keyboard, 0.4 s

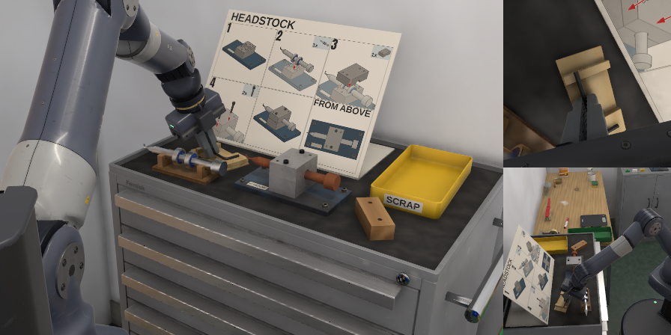R -77 504 1190, 30 92 27, 72 -40 56, 4. Base. Camera 526, 1 42 91, 100 -2 0

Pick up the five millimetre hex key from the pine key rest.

> r9 x4
